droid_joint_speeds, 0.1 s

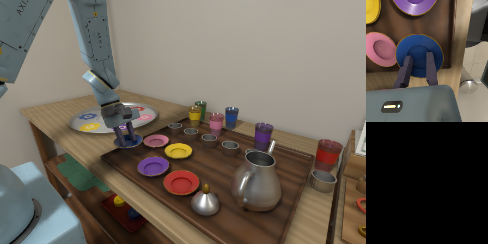R joints 6 29 29 138 -72 45 -31, 385 39 62, 3 -35 -94, -100 -9 0, 30. Torso joints 485. Base. Camera 104 -438 346, 70 60 -39, 65 -76 0

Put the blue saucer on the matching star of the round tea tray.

[-0.40, 0.04, 0.21, -0.29, 0.12, 0.30, -0.33, 0.55, 0.001, 0.000, 0.000, 0.00]
